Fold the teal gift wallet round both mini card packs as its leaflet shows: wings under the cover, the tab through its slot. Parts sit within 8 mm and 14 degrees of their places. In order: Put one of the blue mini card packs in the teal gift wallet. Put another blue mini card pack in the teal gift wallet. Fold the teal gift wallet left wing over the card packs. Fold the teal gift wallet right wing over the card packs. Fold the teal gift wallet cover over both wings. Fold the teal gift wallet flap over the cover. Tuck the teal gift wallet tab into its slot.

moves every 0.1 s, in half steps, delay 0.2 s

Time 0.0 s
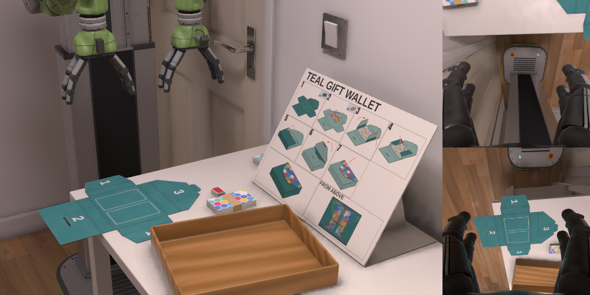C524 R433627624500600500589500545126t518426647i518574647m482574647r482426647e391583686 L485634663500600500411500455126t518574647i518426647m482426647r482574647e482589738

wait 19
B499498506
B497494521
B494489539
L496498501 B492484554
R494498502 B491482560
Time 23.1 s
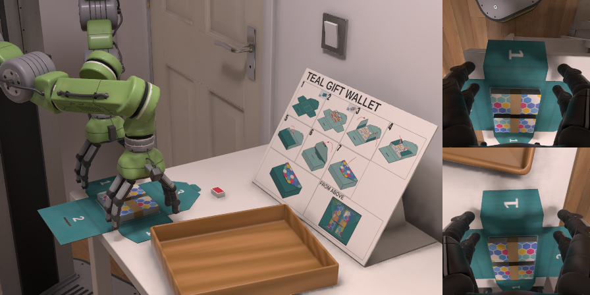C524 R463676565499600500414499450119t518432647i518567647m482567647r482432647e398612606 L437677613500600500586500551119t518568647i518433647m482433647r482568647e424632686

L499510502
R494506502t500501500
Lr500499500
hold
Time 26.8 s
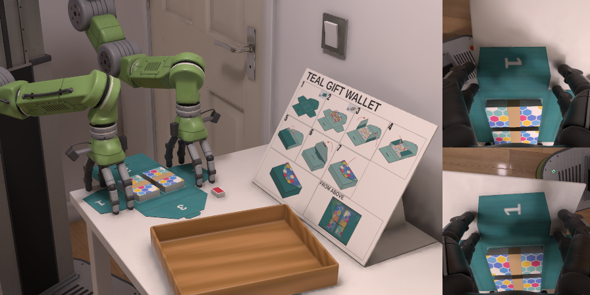C524 R439681598500600500444500583119t518433647i518568647m482568647r482433646e368627627 L485681629500600500556500417119t518567646i518432647m482432647r482567646e436627689

R501454510 L506454500
R501444502 L500446500499502498500
R498466501 L498466501t500500501r500499500
Rm500501500
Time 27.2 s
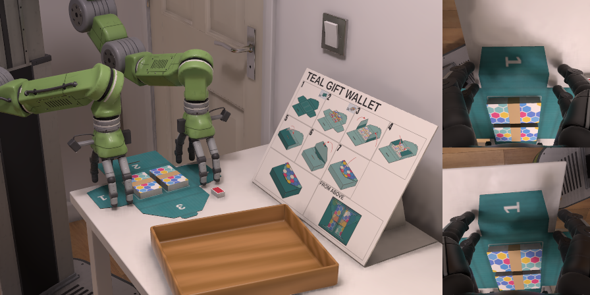C524 R440677603500600500453500588119t518433647i518568647m482567647r482433647e368627628 L489677629499600500548500412119t518567646i518432647m482433647r482568646e439625687

hold
hold
hold
hold
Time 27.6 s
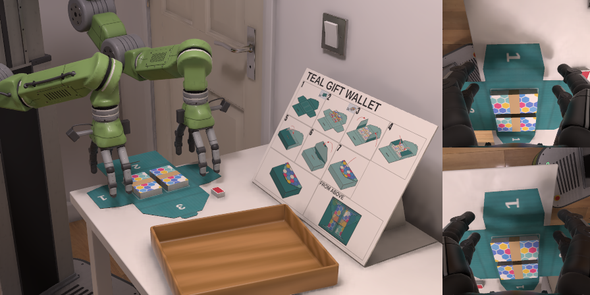C524 R440673603500600500453500588119t518433647i518568647m482567647r482433647e368625628 L489673629500600500547500412119t518567647i518432647m482433647r482567647e439623687

L496498501
R498500501
hold
L498500501
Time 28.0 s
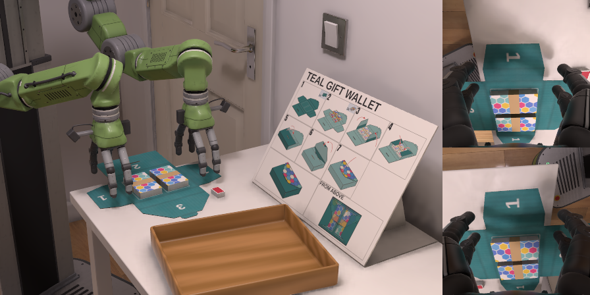C524 R440673603500600500453500588119t518433647i518568647m482568647r482433647e368625628 L488673629500600500547500412119t518567647i518432647m482433647r482567647e439623687

hold
R498498501500498500500t500503500i500497500m500498500r500503500 L499498502500498500500t500498500i500502500m500503500r500497500
R493498498499484498500t500508500i500492500m500492500r500509500 L502498506501484502500t500492500i500507500m500509500r500491500
R490498495499470498500t500512500i500488500m500489500r500512500 L506498507501470502500t500489500i500511500m500512500r500488500
R488498493499464498500t500510500i500489500m500489500r500512500 L509496508501464502500t500490500i500511500m500512500r500488500
R490496495499464496500t500507500i500489500m500489500r500512500 L509496510501464502500t500494499i500510499m500512500r500488500
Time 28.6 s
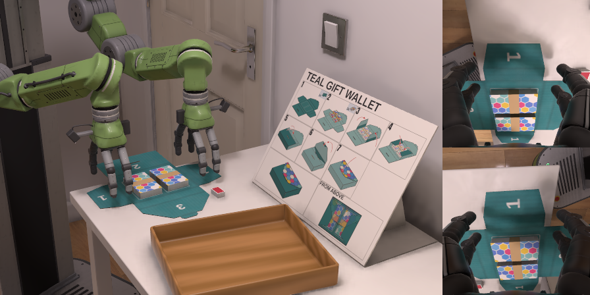C524 R439673603500600500449500586112t518436647i518564647m482565647r482436647e368625628 L488673629499600500551500414114t518564647i518435647m482436647r482564647e439623687

R490496495499464496500t500504500i500488500m500489500r500512500 L509496510501462502500t500496500i500511500m500512500r500488500
R490496493499462496500t500504500i500488498m500489499r500512496 L509496508501462502500t500495499i500511499m500512496r500488495
R488498493499462498500t500506500i500488493m500489495r500512491 L509498508501464502500t500494500i500512494m500512491r500488490
R488500493499462498500t500508500i500488487m500488489r500513485 L509500510501464504500t500492500i500512490m500513486r500487485
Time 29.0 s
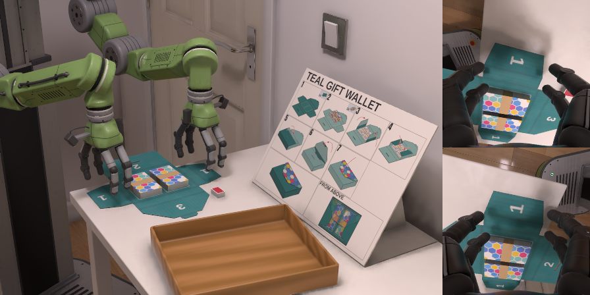C524 R437673601502600499429502570088t518447647i518550647m482551647r482451647e365624629 L491673631498600500572502430090t518554647i518448647m482451647r482549647e440624687

R490504493499464498500t500509497i500488486m500487485r500511488 L509502510501462504500t500491497i500513485m500511487r500490488
R490504495499464498500t500509493i500497493m500490488r500503493 L507504509501462502500t500491493i500510489m500504493r500496493
R493506496499462496500t500509490i500497495m500497493r500502497 L504506507501464502500t500491490i500504493m500503497r500498498
R493510498499462496500t500511487i500498498m500498498r500501499 L504508505501464502500t500489487i500502498
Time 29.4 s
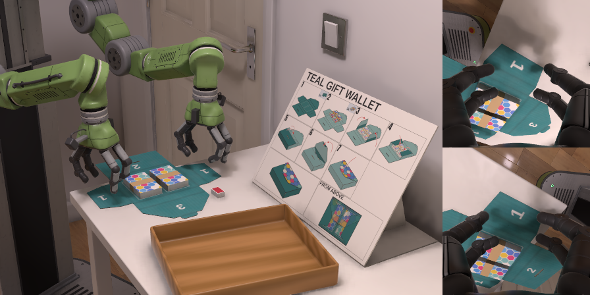C524 R435673599504600500413503549062t518455646i518534635m482535637r482468633e363623629 L493673633495600500587504452065t518545646i518464637m482467634r482532633e442624687

R493512498499464496500t500510494i500495497m500497498r500504498 L503510503501462502500t500487494i500507497m500508497r500490497
R496510499499464498500t500510500i500485494m500485495r500515494 L502510501501462502500t500501501i500501500m500501500r500499500
R498510499499462498500t500497502i500499500m500499500r500501500 L501512502501462502500t500501499m500499500
R498512501499462498500t500498496i500503501r500497501 L499512502501464504500t500501496
